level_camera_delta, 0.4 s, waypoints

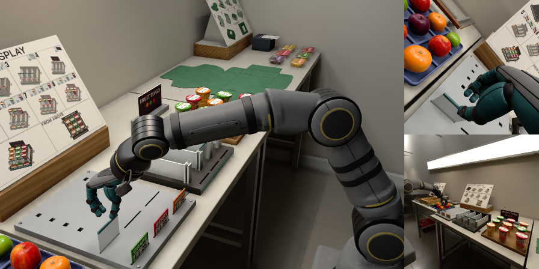R -187 504 648, 1 100 0, -91 0 41, 17, tips 12 25 104, 18 54 105, 3 54 105. Base. Camera 1401, 1 45 89, 100 -2 0

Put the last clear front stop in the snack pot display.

R500552502499500501492t500504500i500496500m500495500 B500500500
